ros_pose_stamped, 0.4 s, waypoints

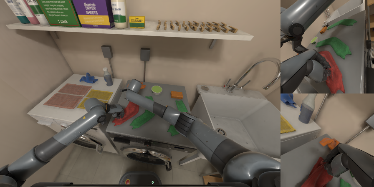R 675 56 901, 1 1 -100, 100 2 1, 0, tips 17 45 120, 24 57 124, 6 56 124, -13 52 121. L 466 144 901, 0 0 -100, -63 77 0, 0, tips 18 -46 120, 25 -59 125, 6 -56 124, -13 -51 121. Base. Head 0 46. Camera 131 0 1478, 70 0 -72, 0 -100 0
right_pose: {position: {x: 0.6755, y: 0.0558, z: 0.9014}, orientation: {x: -0.698, y: -0.716, z: -0.007, w: 0.001}}
right_gripper: {position: 0.0000}
right_thumb: {thumb_x: 0.0166, thumb_y: 0.0450, thumb_z: 0.1202}
right_index: {index_x: 0.0244, index_y: 0.0570, index_z: 0.1245}
right_middle: {middle_x: 0.0056, middle_y: 0.0558, middle_z: 0.1236}
right_ring: {ring_x: -0.0130, ring_y: 0.0515, ring_z: 0.1213}
left_pose: {position: {x: 0.4660, y: 0.1444, z: 0.9010}, orientation: {x: 0.337, y: -0.941, z: 0.001, w: 0.002}}
left_gripper: {position: 0.0000}
left_thumb: {thumb_x: 0.0176, thumb_y: -0.0458, thumb_z: 0.1204}
left_index: {index_x: 0.0246, index_y: -0.0592, index_z: 0.1253}
left_middle: {middle_x: 0.0056, middle_y: -0.0555, middle_z: 0.1241}
left_ring: {ring_x: -0.0129, ring_y: -0.0513, ring_z: 0.1213}
base: {forward: 0.0000, left: 0.0000, turn_left: 0.000}
head: {pan: 0.001, tilt: 0.799}

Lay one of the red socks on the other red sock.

right_pose: {position: {x: 0.6737, y: 0.0499, z: 0.8912}, orientation: {x: -0.698, y: -0.716, z: -0.004, w: 0.004}}
right_gripper: {position: 0.0006}
right_thumb: {thumb_x: 0.0208, thumb_y: 0.0681, thumb_z: 0.1080}
right_index: {index_x: 0.0225, index_y: 0.0387, index_z: 0.1161}
right_middle: {middle_x: 0.0056, middle_y: 0.0471, middle_z: 0.1195}
right_ring: {ring_x: -0.0131, ring_y: 0.0522, ring_z: 0.1213}
left_pose: {position: {x: 0.4653, y: 0.1373, z: 0.8918}, orientation: {x: 0.337, y: -0.942, z: 0.000, w: 0.002}}
left_thumb: {thumb_x: 0.0209, thumb_y: -0.0690, thumb_z: 0.1080}
left_index: {index_x: 0.0226, index_y: -0.0374, index_z: 0.1161}
left_middle: {middle_x: 0.0056, middle_y: -0.0470, middle_z: 0.1197}
left_ring: {ring_x: -0.0130, ring_y: -0.0511, ring_z: 0.1213}
